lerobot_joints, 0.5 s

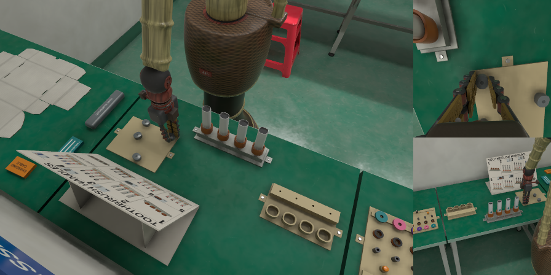R joints -5 23 44 92 0 22 -83, 530 43 35, -1 0 -100, 100 -4 -1, 24. Torso joints 298. Base. Camera 895 424 787, -47 -29 -84, -50 86 -2
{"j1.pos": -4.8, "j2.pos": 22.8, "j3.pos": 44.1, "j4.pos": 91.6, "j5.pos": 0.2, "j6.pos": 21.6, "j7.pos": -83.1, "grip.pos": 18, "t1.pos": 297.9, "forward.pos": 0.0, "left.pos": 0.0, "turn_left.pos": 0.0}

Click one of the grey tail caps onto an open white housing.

{"j1.pos": -5.0, "j2.pos": 19.8, "j3.pos": 43.1, "j4.pos": 93.4, "j5.pos": 0.2, "j6.pos": 23.7, "j7.pos": -82.9, "grip.pos": 10, "t1.pos": 297.9, "forward.pos": 0.1, "left.pos": 0.2, "turn_left.pos": 0.0}
